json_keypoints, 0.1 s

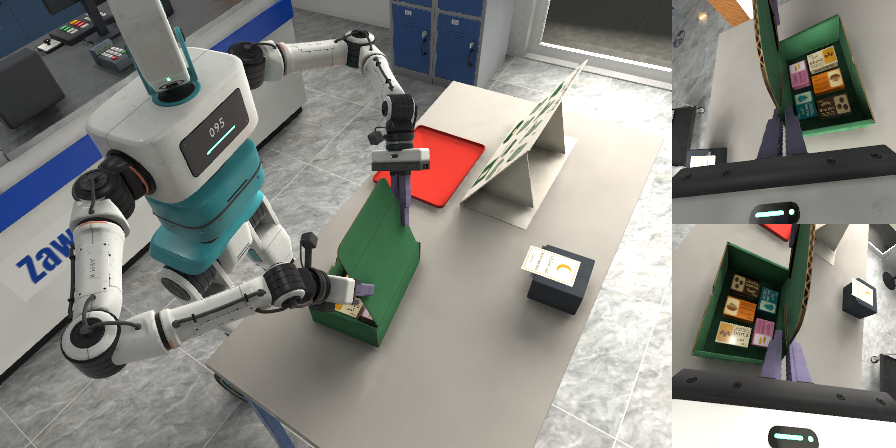R 516 -87 954, 24 60 -76, 95 2 32, 7. L 512 118 957, 27 -59 -76, -95 -1 -33, 5. Base. Camera 814 -559 1818, -39 53 -75, 88 47 -12
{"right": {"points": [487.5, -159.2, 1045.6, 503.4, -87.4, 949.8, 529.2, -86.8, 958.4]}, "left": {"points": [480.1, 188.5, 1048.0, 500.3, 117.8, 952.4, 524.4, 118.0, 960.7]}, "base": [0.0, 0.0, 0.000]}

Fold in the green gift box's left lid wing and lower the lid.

{"right": {"points": [461.9, -160.7, 1032.1, 494.8, -88.0, 941.9, 512.7, -87.8, 950.8]}, "left": {"points": [455.5, 190.1, 1034.6, 490.9, 119.2, 943.9, 508.8, 119.5, 952.9]}, "base": [0.2, -0.1, 0.000]}
